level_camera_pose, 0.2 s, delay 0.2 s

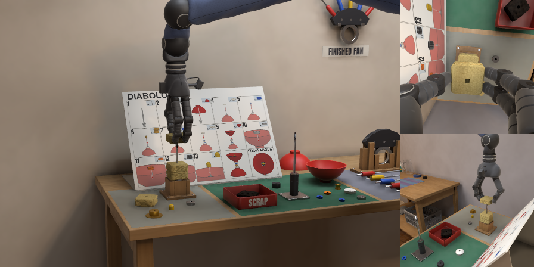R -71 299 1700, 0 100 1, 34 1 -94, 51, tips 0 -37 177, 15 36 178, -15 36 178. Camera 487, 0 17 98, 100 1 0
R482575675500600501534501406051t500500500i500500500m500500500

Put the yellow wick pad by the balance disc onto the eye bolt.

R482577675500600501534501406037t500509498i500493498m500493499
